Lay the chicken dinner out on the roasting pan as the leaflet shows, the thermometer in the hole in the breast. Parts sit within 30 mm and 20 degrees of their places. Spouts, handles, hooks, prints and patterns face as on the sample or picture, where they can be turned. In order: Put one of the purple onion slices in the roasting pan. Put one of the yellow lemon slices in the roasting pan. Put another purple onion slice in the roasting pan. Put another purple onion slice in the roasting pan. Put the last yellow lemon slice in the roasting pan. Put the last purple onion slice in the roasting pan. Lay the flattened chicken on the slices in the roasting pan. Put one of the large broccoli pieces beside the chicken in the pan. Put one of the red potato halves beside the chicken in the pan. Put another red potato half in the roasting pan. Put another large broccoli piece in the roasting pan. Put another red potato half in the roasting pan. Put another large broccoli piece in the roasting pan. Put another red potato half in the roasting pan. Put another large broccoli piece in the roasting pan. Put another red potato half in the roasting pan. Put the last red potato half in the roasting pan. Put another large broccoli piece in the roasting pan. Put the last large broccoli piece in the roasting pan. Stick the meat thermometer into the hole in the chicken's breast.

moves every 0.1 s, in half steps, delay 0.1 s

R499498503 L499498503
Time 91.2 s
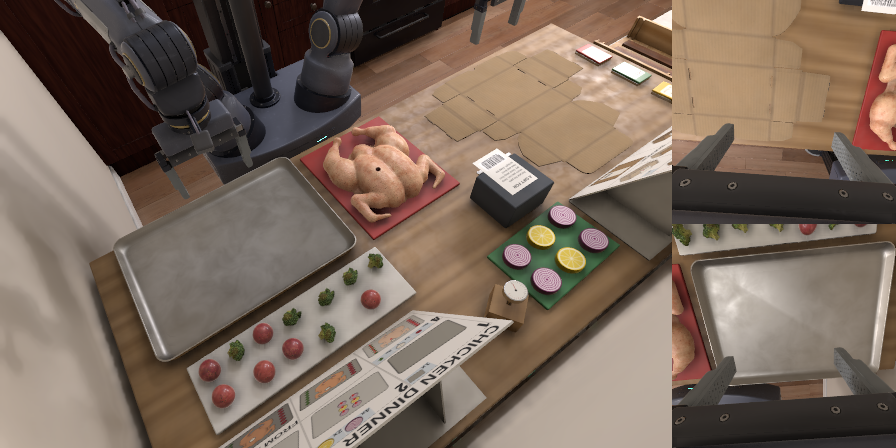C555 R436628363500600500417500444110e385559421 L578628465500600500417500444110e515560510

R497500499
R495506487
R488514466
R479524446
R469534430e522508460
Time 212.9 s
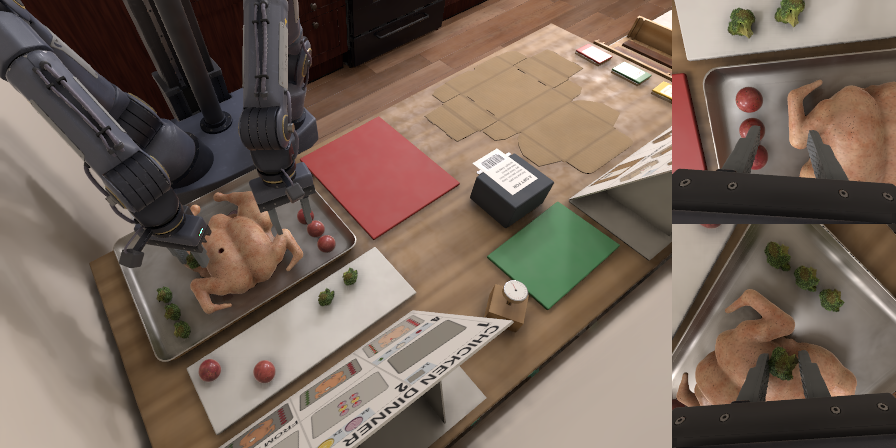C555 R415664345501600500402501517032e367560388 L464667361507598484408500461052e463564435

R405504550501454502500 L483504396486504496500
R407512549500454500500 L483506398488504496500
R409520549500456500500 L485508397488504496500
R415536547501460502500 L485508397486504496500
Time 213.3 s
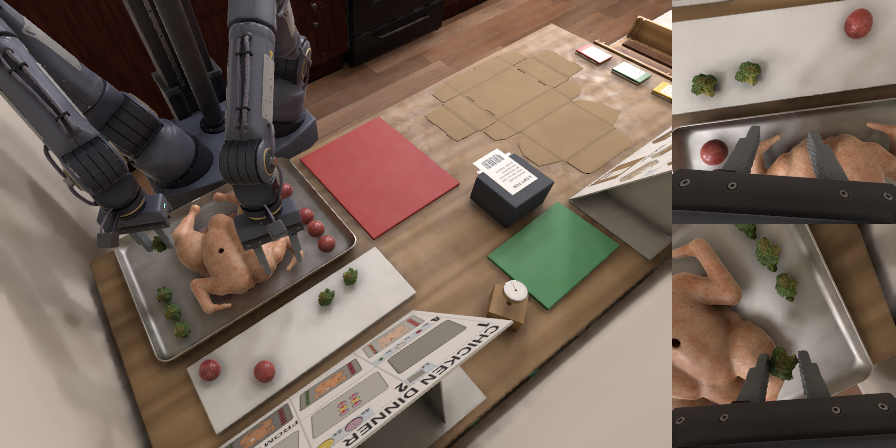C555 R395666355501600500402501482032e350560400 L460667339510596475407500464052e459573422

R427554540501468502500 L483508398486504496500
R450562528501482502500 L483508398487504494500
R470560517498492501500 L485508397487504494500
R488542508 L485506403489502498500
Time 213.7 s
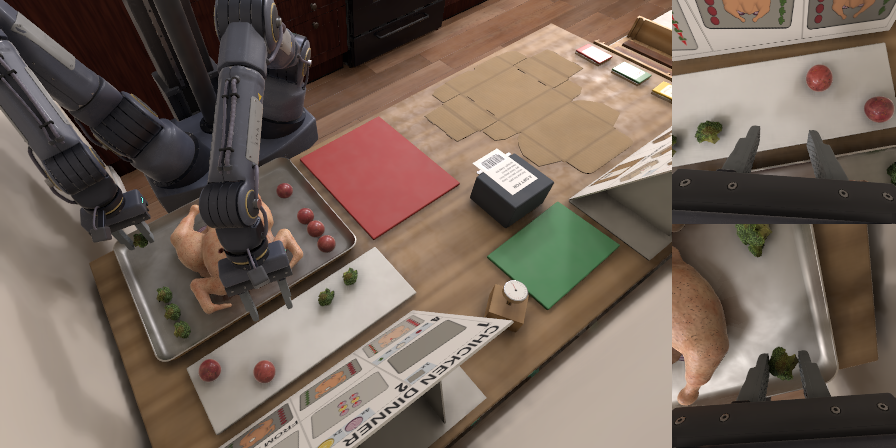C555 R379677363501600500408501460032e346560404 L456669316512593466406500466052e454586408

R498524505500500500515 L487504414491502499500
L490504436493502498500
R501502502 L494502460
L496498482
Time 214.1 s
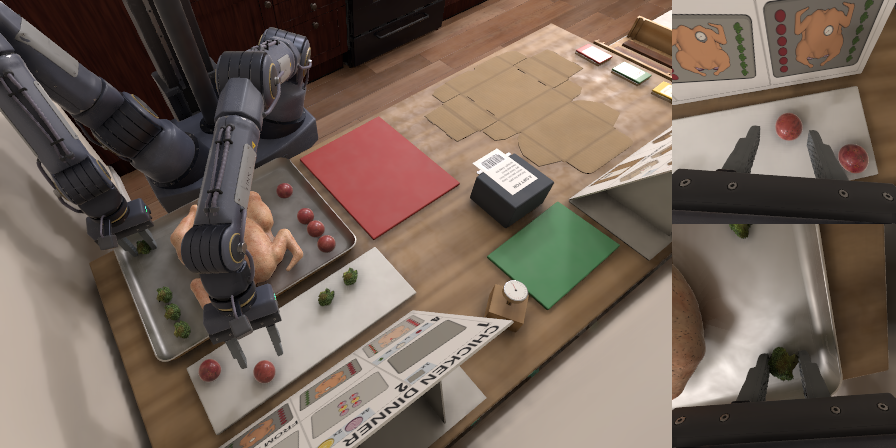C555 R377683364500600500409500459031e350560399 L453671297513591461405500468052e451604397

hold
hold
hold
hold
hold
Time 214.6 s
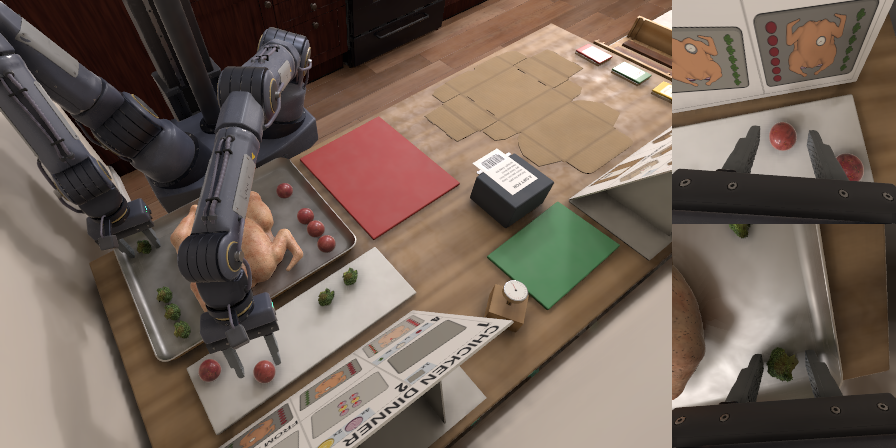C555 R377683364501600500409501459047e350560399 L453671294513591460405500468052e451608395

hold
hold
R501498504 L501496504
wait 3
L501514504
L501532504
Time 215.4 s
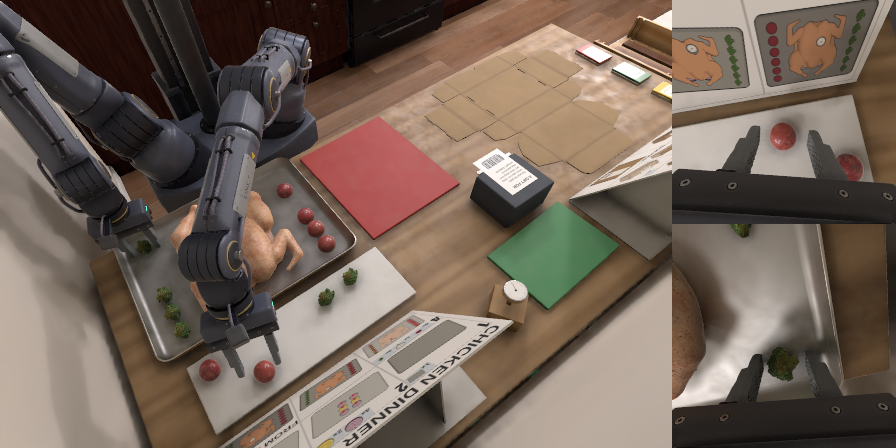C555 R377683364501600500409501459047e350560399 L453671294513591460405500468052e451608396

L501542504500498500500
L501542504
L501528504
L501508502
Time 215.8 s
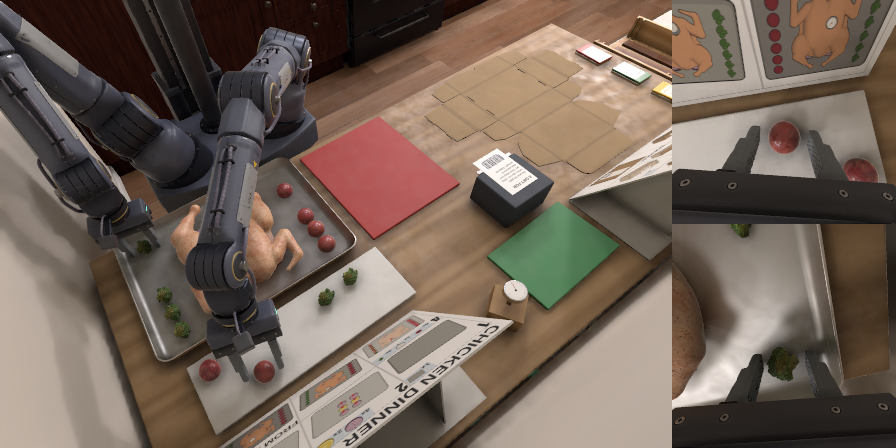C555 R377683364501600500409501459047e350560399 L453680295514591460406500467052e451610395

L501500502
hold
hold
L499498504500500500494
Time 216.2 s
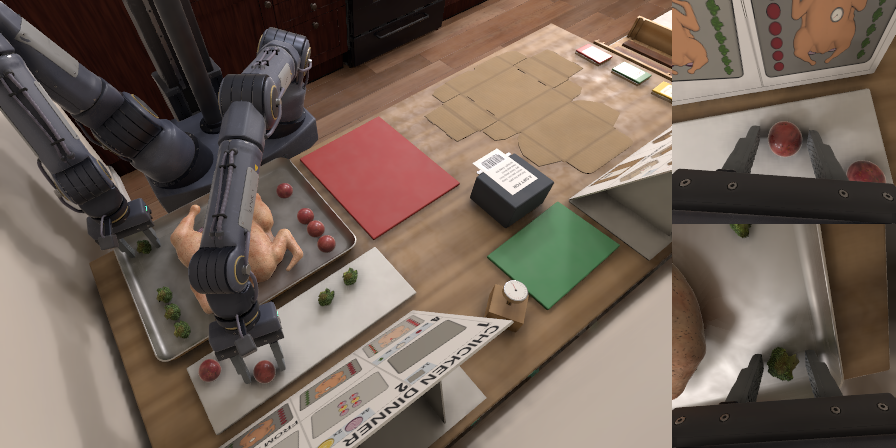C555 R377683364501600500409501459047e350560399 L453681294514591460406500467052e451611394

hold
L501500502
L501500502500500500494
hold
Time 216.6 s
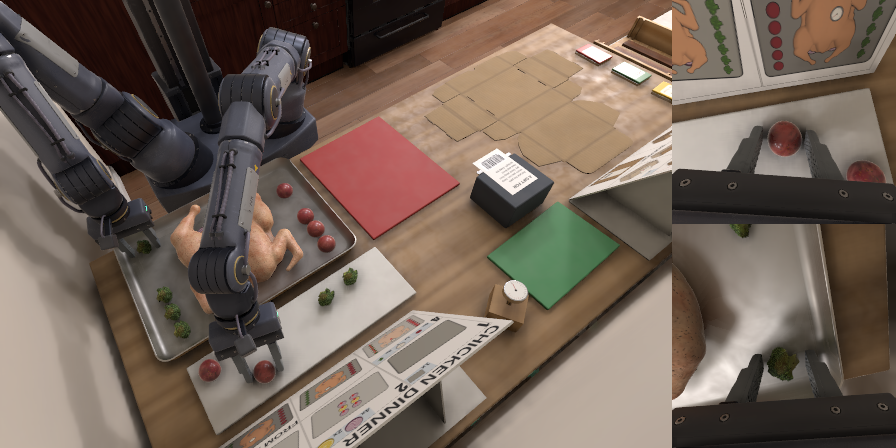C555 R377683364501600500409501459047e350560399 L453681294514591460406500467042e451611394

L499498504500500500494
hold
hold
L501498502
L501498502498500501497
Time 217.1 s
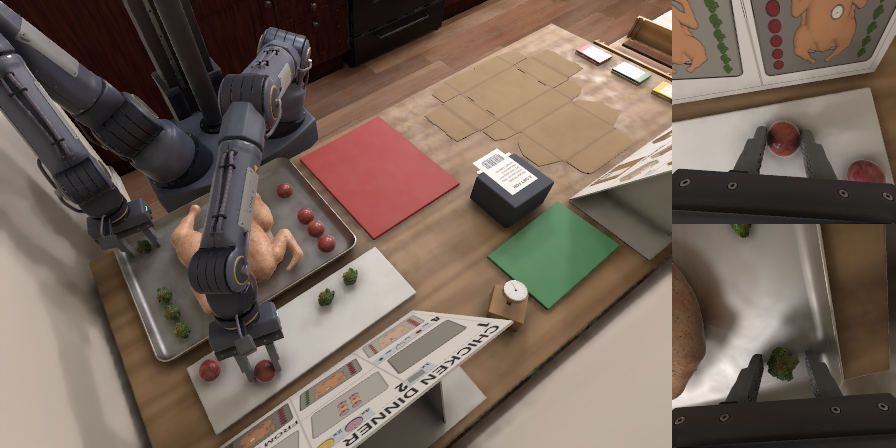C555 R377683364501600500409501459047e350560399 L453681295514591461406500467038e451611394

hold
hold
R503490501 L502482506
R504480499 L502462512
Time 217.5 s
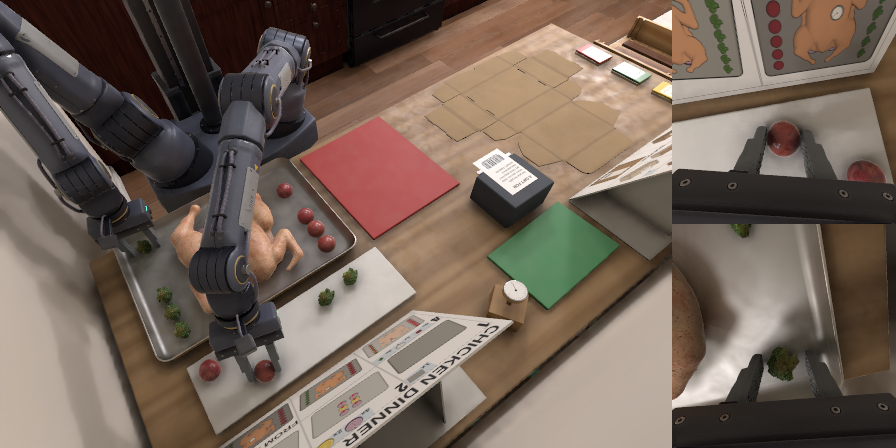C555 R377683364500600500409500459047e350560399 L453681295514591460406500467038e451611394

R511468488 L502442537
R521460476 L506436566
R534460458500498500500 L508442590500498500500
R543466447500496500505 L509464605
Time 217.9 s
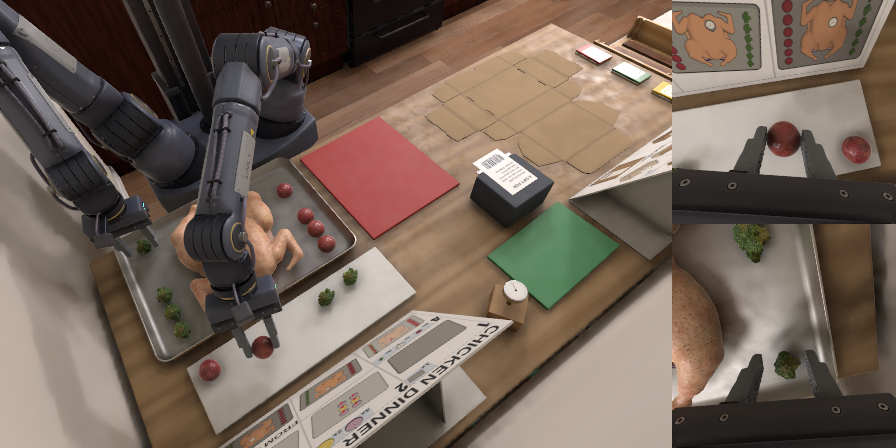C555 R381676359501600500409501459047e348560402 L454669304514590460406500467038e451596401

R547476439500494500500 L509480611502496499500
R548484437500494500500 L510488615502496499500
R550488436498494501500 L509492618
R550490436498494501500 L509496618502496499500
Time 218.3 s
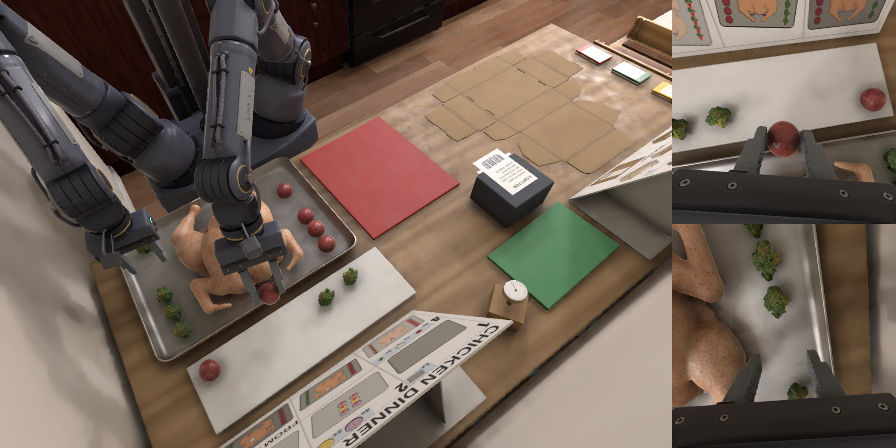C555 R391672346500600501410501456052e355560394 L456665328515590460406500465038e452576418

R548494437500494500500 L509498618
R548496437500496500500 L510498615503496501500
R548494437497496499500 L510496615501496502500
R548494437497494499500 L510498613500496500500
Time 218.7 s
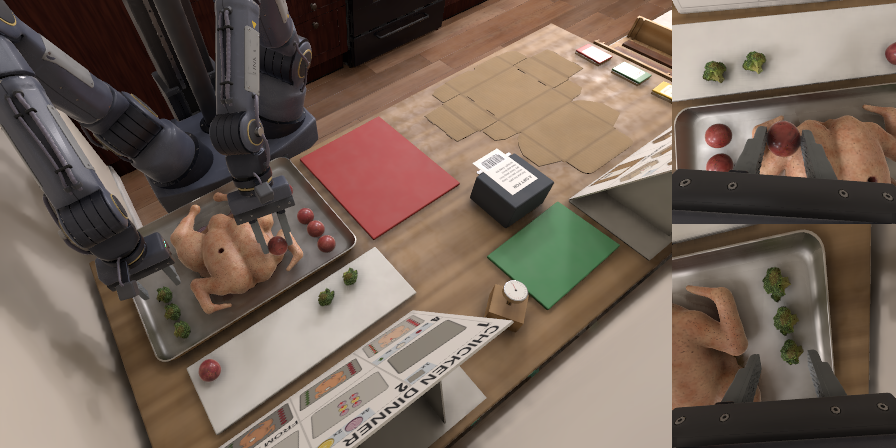C555 R402670331500600501412500452052e366562383 L458664353515591461407499462038e452564436

R548494437498494501500 L509504618
R548496437500494500500 L509514611502496499500
R548496437499494498500 L510530607
R550498436497494499500 L509546599502496499500
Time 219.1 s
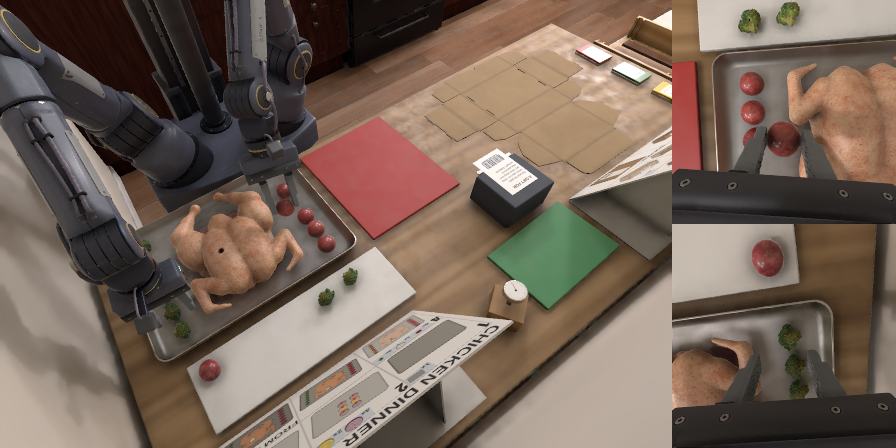C555 R412670317500600501415500448052e376567373 L459666377516591461408499460038e453557453

R548498437498494501500 L505560570
R548500437500494500500 L503568545
R542504443 L503550520
R535508454 L501528508500500500511
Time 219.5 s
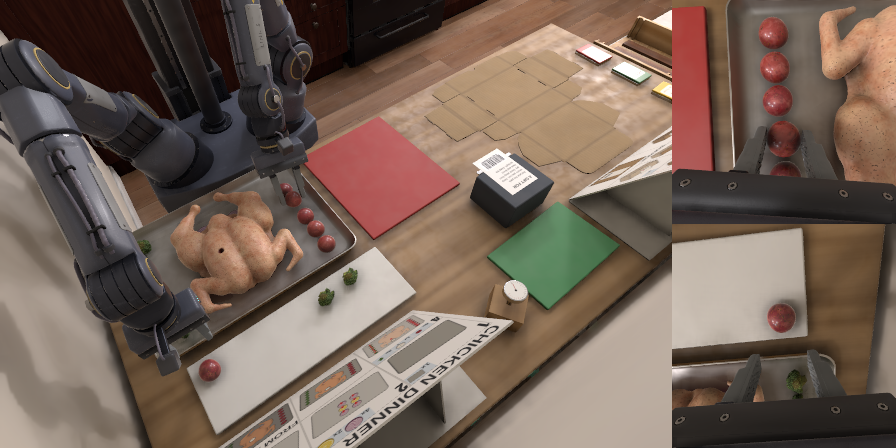C555 R423670302500600501417500444052e385575363 L461679390517591462409500459038e445558453

R524510471 L499512504
R512510485
R505504496 L501500502
hold
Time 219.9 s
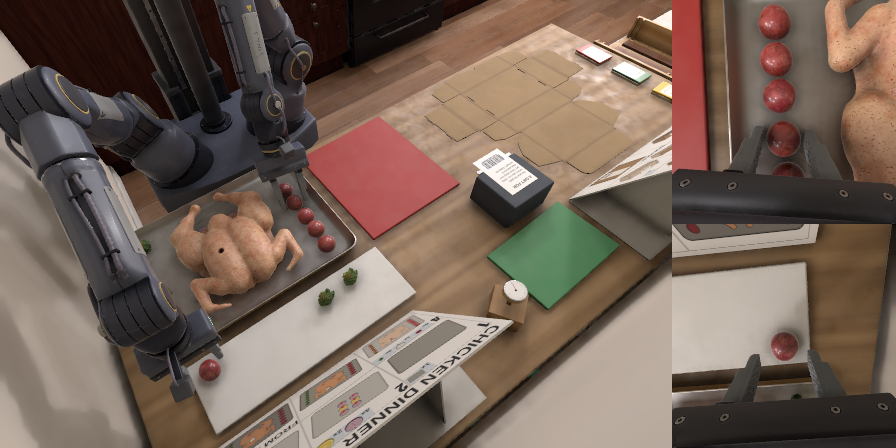C555 R427672296500600501417500444052e390582358 L461682391517591461409500459049e441560449

R501498502498498501500
hold
hold
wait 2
R498514501
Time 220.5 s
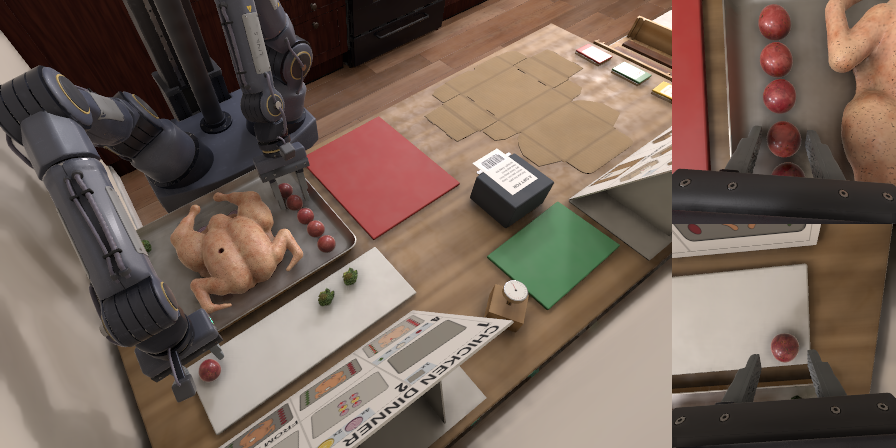C555 R427672296500600500417500444052e391582358 L461682391517591461409500459049e441560449

R498530501
R498540501500502500500
R501540502
R501528502
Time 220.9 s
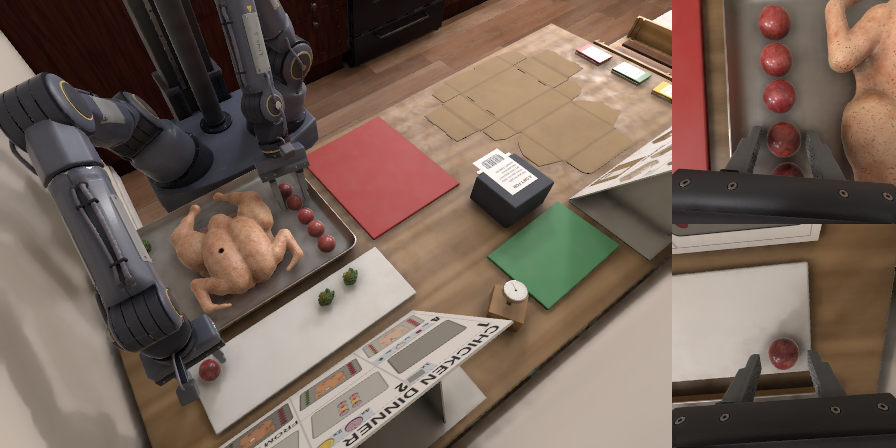C555 R427678296500600500417500444052e391584356 L461682391517591461409500459049e441560449

hold
R499500503
R499498504500500500494
hold
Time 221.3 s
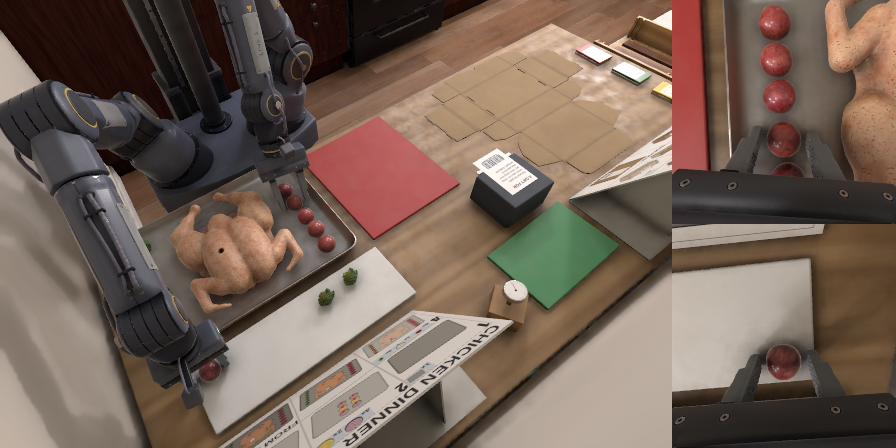C555 R427682296500600500417500444052e392585355 L461682391517591461409500459049e441560449

R501500502
hold
R501498502500500500494
hold
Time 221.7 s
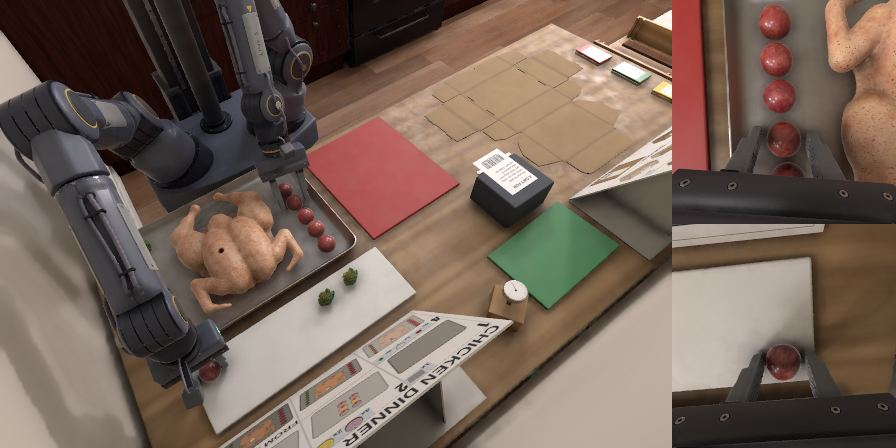C555 R427682296500600500417500444046e392585355 L461682391517591461409500459049e441560449

R501498502499500498496
hold
R499498503
hold
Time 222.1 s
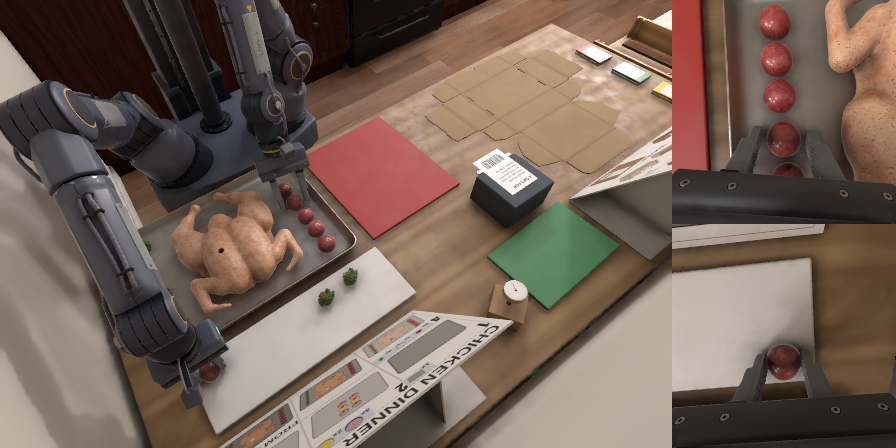C555 R427682296501600500417501444037e392585355 L461682391517591461409500459049e441560449

hold
R499482504500500500497 L499492503
R501464510 L501484504
R505440528 L510472511
R509426550 L520462516
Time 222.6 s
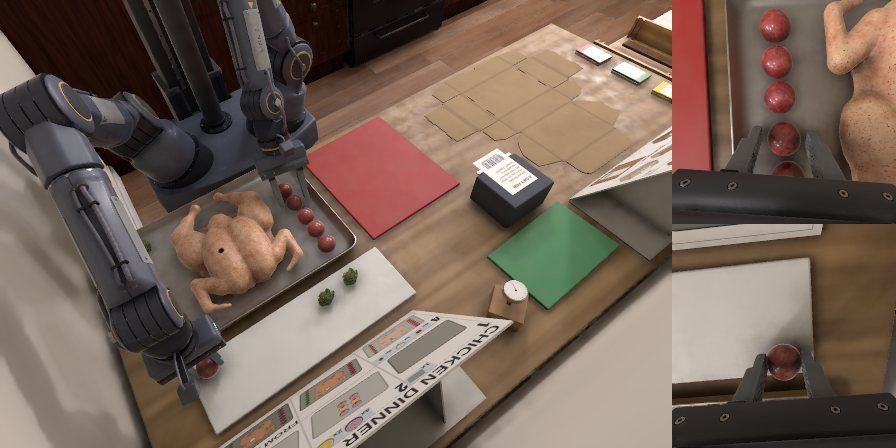C555 R427677297501600500417501444037e391584357 L461680391517591462409500459049e443559451

R514432578 L535460526503498501500
R516452596 L548462534507498502500
R518472606 L556468540510496505500
R519484610 L557474542513494506500
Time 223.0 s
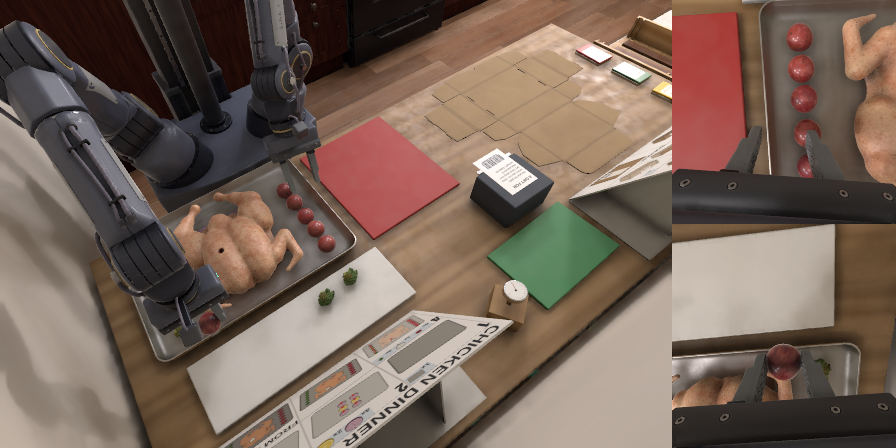C555 R430665314501600500417500444037e387572368 L469672397516592465409500458049e456555463

R520492612 L558478543513494506500
R520498612 L558478543513494506500
R519500610 L557478542513494506500
R517498609 L557480542515494505500
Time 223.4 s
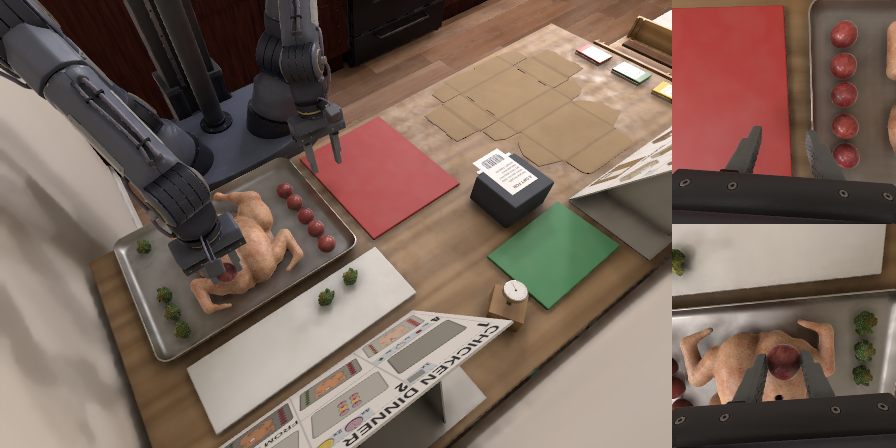C555 R435664339500600500417500444037e383564379 L482667406512596474411499454049e472556476

R517498610 L558478543515494505500
R519500610 L555478542513492506500
R520500612 L557478542513492506500
R518500612 L557478542513494506500
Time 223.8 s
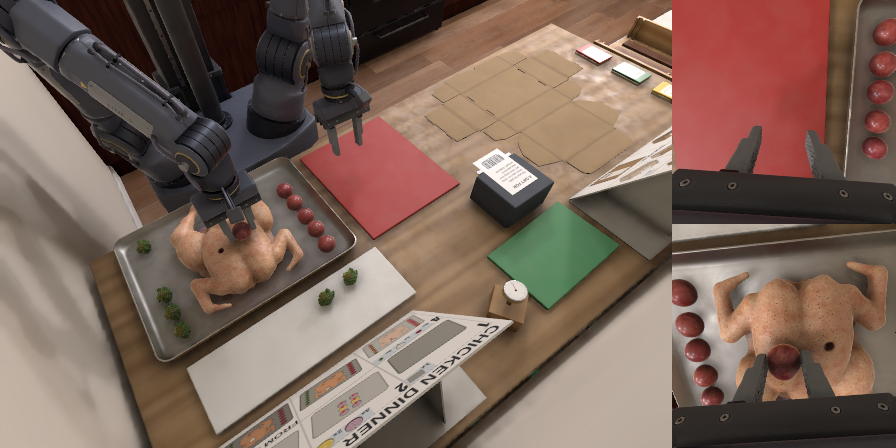C555 R439664362500600500417500444037e380560388 L495662415508598485414499450049e478558486

R518500612 L557478542513494506500
R517502610 L556478544513494506500
R519508608 L554478540513494506500
R518518606 L554478538511494507500
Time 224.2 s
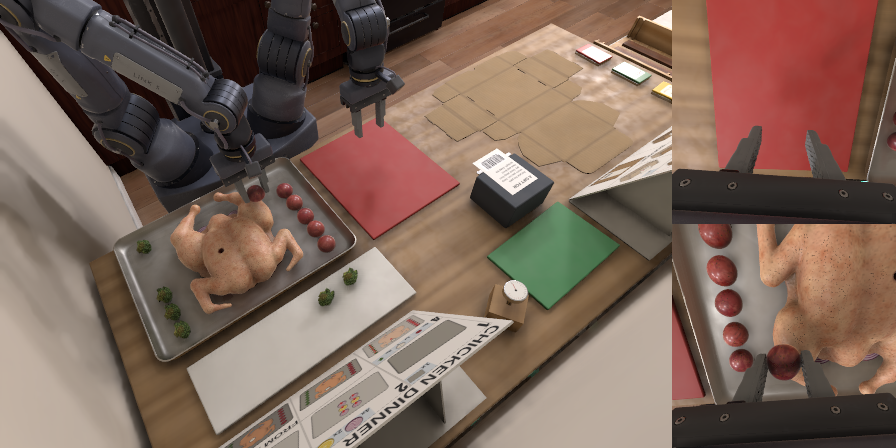C555 R443664386500600499417500444037e381558395 L507658424503600494416499446049e480560490

R516534600 L548480534508496506500
R513550593 L538484531505498502500
R509562567 L526490521
R506568540 L515492512502500499500
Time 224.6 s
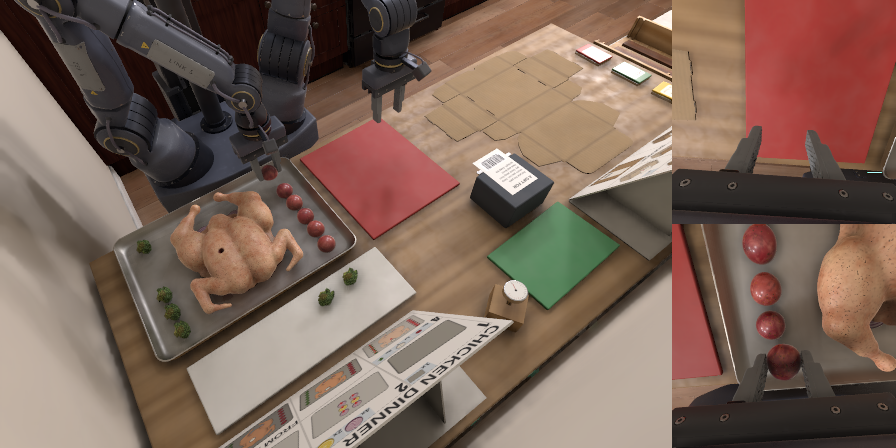C555 R446673407500600500417500444037e390558401 L517654431499600499417499444049e480560490

R501548516 L504496505
R498528505500500500512
R498510501 L498498501
R498504501
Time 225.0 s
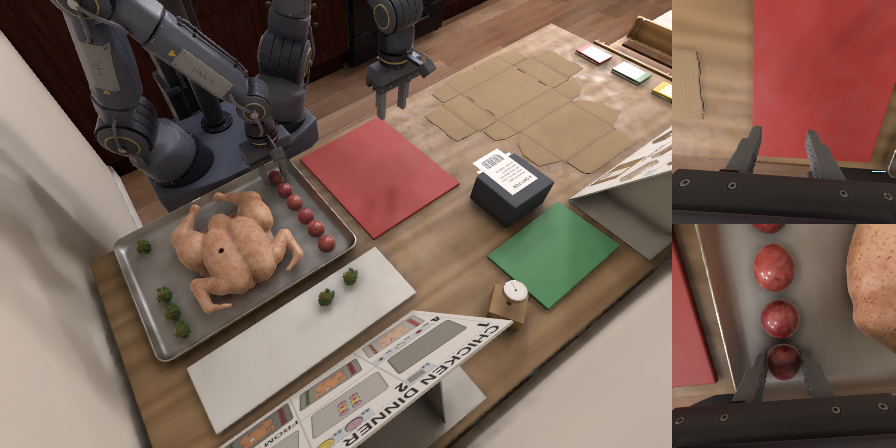C555 R447683411500600499417499445037e401561403 L519653432499600500417500444049e480560490

hold
hold
hold
hold
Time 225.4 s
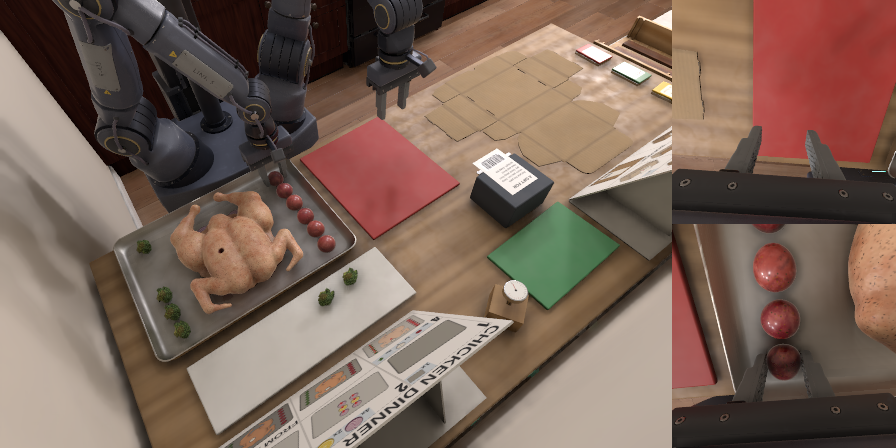C555 R447683411500600500417500445044e402561403 L519653432500600500417500444049e480560490

hold
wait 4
R495498498 L495498498
hold
R496500499
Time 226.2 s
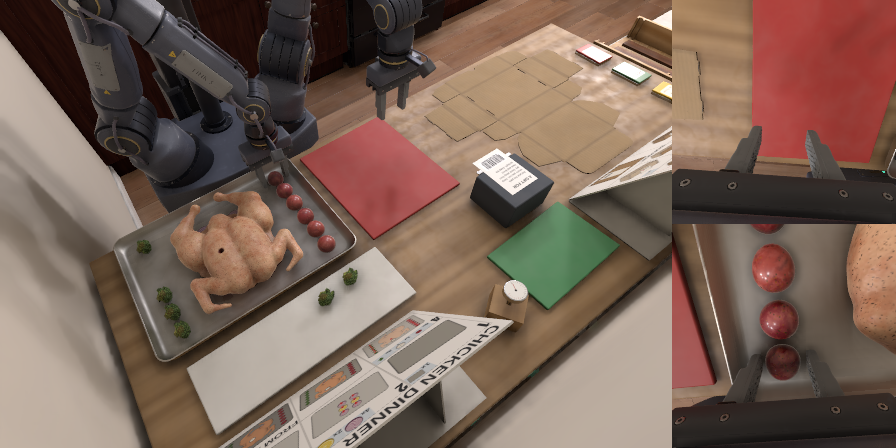C555 R447683410500600500417500445049e401561403 L519653432500600500417500444049e480560490

hold
hold
R501484497
R505470490
R522462465502506499500
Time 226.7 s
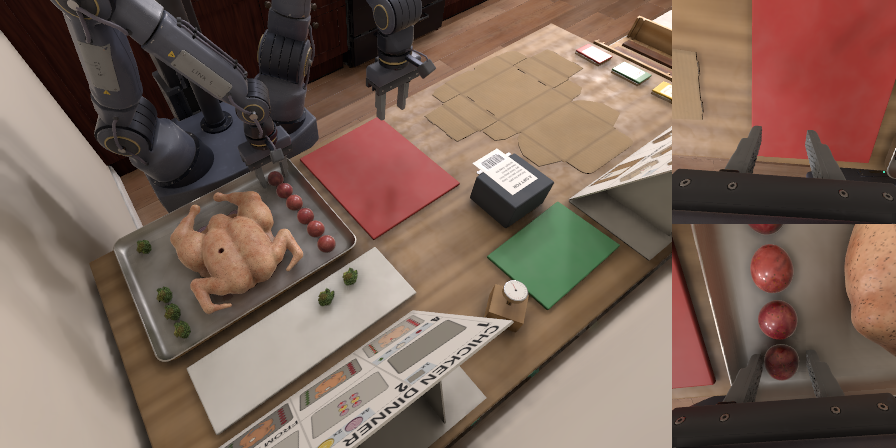C555 R447682410500600500417499444049e400561403 L519653432500600500417500444049e480560490

R538462438500514500500
R548472420500530500500
R554482413500546500497
R554488413499552498500
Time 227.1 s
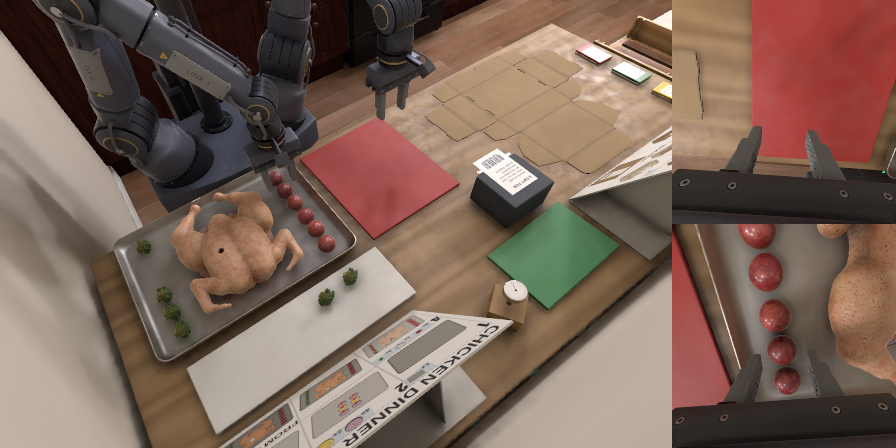C555 R455674398500600500411500455049e399561398 L519653432500600500417500444049e480560490

R556490411497552499500
R555490409497554499500
R554490411499552498500
R556490411499552498500
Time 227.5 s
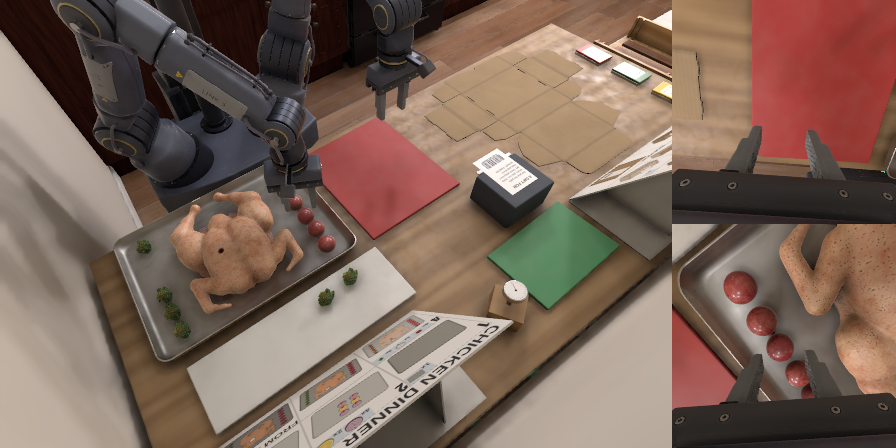C555 R467672378500600500400500494046e407566394 L519653432500600500417500444049e480560490

R557492408500554500500
R556492411500554500500
R554492413499552498500
R553496416497546499500
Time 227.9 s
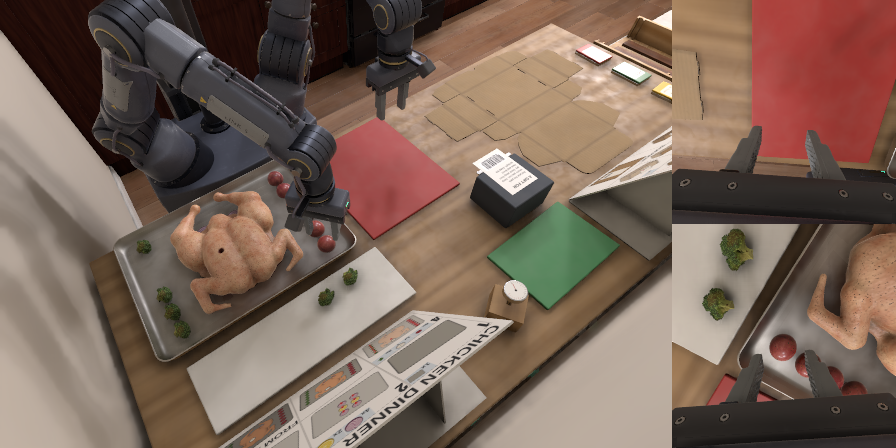C555 R480671359499600501406499534046e419574389 L519653432500600500417500444049e480560490

R550502419497538499500
R535508443499520498500
R519510468499508498500
R508506487
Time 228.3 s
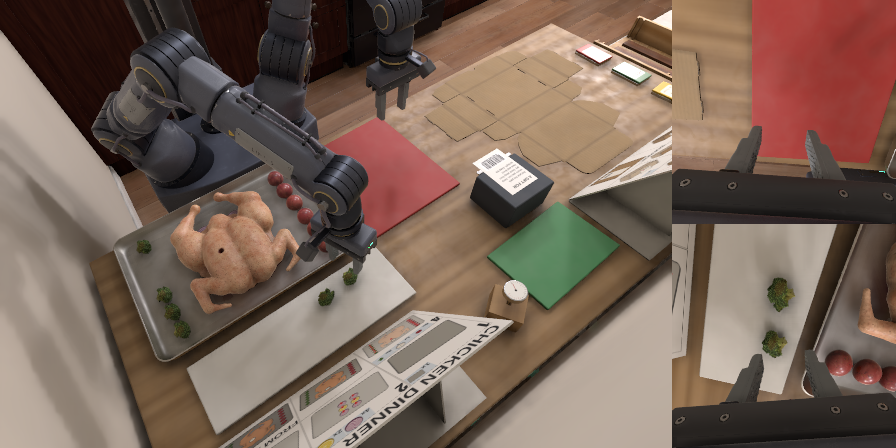C555 R491671342499600500419499558046e429587382 L519653432500600500417500444049e480560490

R501502496
hold
hold
R496514501
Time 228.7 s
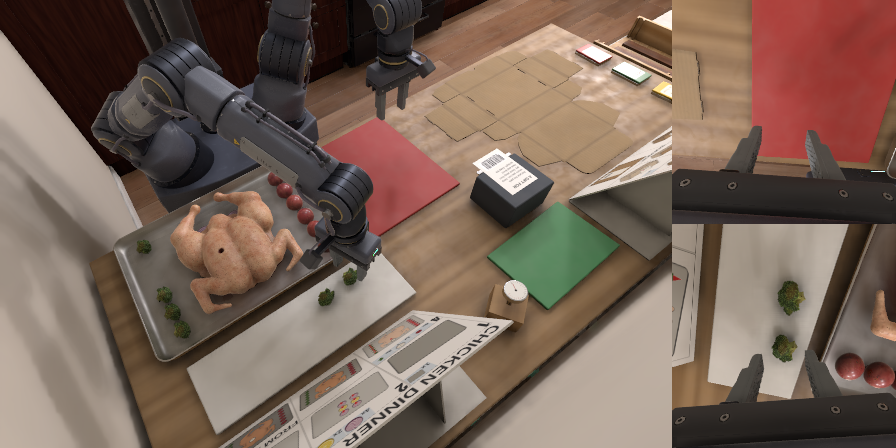C555 R492672340500600500419500559046e430589381 L519653432500600500417500444049e480560490

R496530501
R496540499
R496540501
R498528501
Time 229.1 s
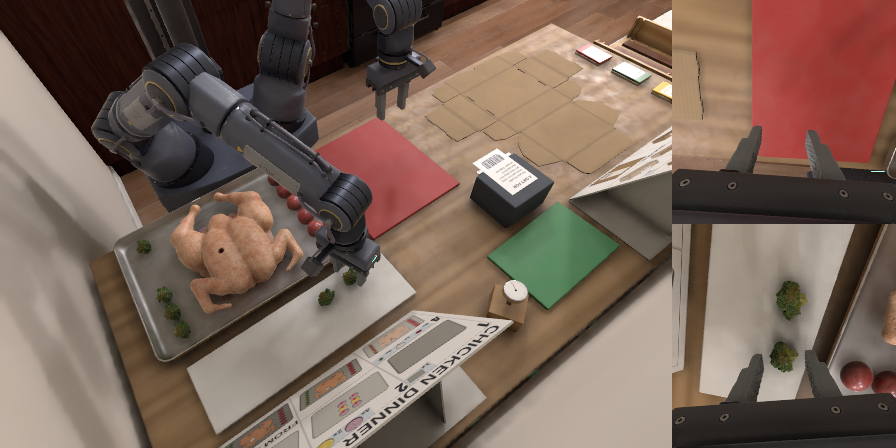C555 R492679340500600500419500559046e431590381 L519653432500600500417500444049e480560490

R498510501
hold
hold
R498498501500500500494
R498500501
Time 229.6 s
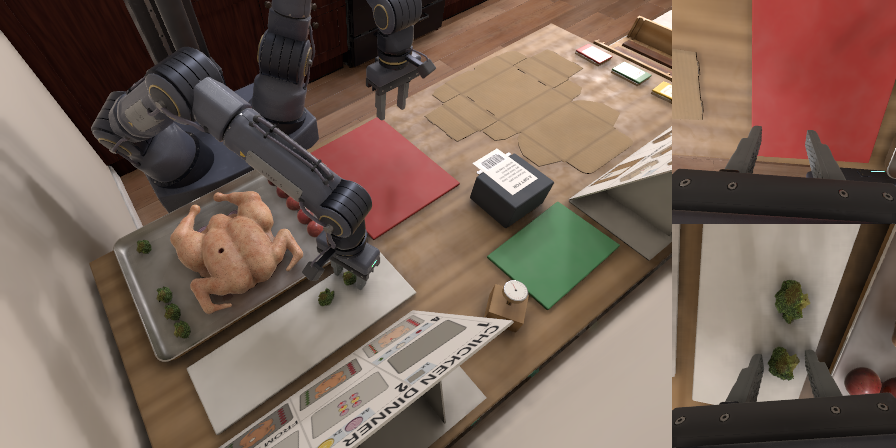C555 R492682340500600500419500559046e432592380 L519653432500600500417500444049e480560490

hold
hold
R496498501500500500494
hold
